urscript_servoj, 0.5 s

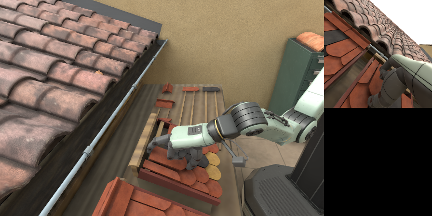R joints -19 35 92 -34 -79 30, 797 123 1007, 31 -15 -94, 88 -33 35, 72, tips 18 7 148, 27 50 76, 5 146 147, -13 45 71. Torso joints 604. Base. Camera 862 491 1468, -10 -83 -55, -98 18 -10
servoj([-0.3289, 0.6076, 1.6027, -0.6001, -1.3825, 0.5291])
rq_move(96)
set_thumb([0.018, 0.007, 0.148])
set_index([0.027, 0.050, 0.076])
set_middle([0.005, 0.146, 0.147])
set_ring([-0.013, 0.045, 0.071])
set_torso([0.604])
set_base([0.000, 0.000, 0.0000])

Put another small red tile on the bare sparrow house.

servoj([-0.3288, 0.6072, 1.6015, -0.6004, -1.3799, 0.5301])
rq_move(75)
set_thumb([0.021, -0.001, 0.149])
set_index([0.027, 0.050, 0.077])
set_middle([0.005, 0.150, 0.145])
set_base([0.000, 0.000, -0.0001])
